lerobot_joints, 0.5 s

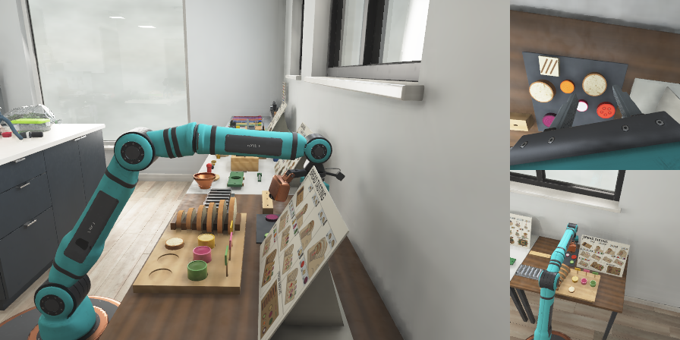R joints 20 26 68 0 86 161, 863 -292 72, 0 0 -100, -2 -100 0, 64. Base. Camera 318 -1196 520, 34 90 -27, 94 -35 1
{"j1.pos": 20.0, "j2.pos": 25.9, "j3.pos": 68.2, "j4.pos": 0.0, "j5.pos": 85.9, "j6.pos": 161.3, "grip.pos": 58, "forward.pos": 0.0, "left.pos": 0.0, "turn_left.pos": 0.0}

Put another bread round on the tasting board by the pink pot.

{"j1.pos": 19.9, "j2.pos": 26.1, "j3.pos": 72.4, "j4.pos": 0.0, "j5.pos": 81.5, "j6.pos": 161.4, "grip.pos": 58, "forward.pos": 0.0, "left.pos": 0.0, "turn_left.pos": 0.0}
